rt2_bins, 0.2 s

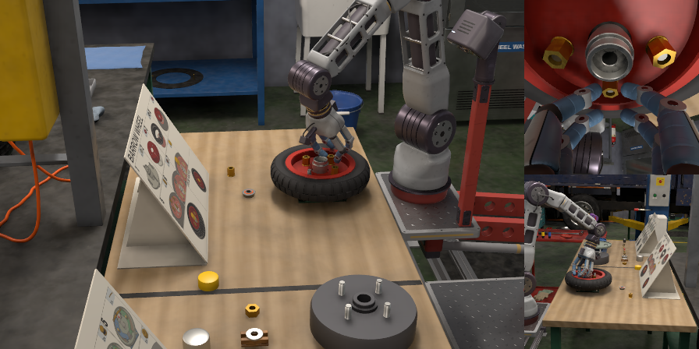R 589 131 91, -31 -33 -89, 73 -69 0, 22, tips 19 -19 147, 18 19 147, -18 19 146, -18 -19 147. Base. Camera 868 1739 866, -5 -89 -46, -100 6 -1

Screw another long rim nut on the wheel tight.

0 129 128 128 128 128 154 211 128 128 128 128 128 128 128 128 128 128 128 128 128 128 128
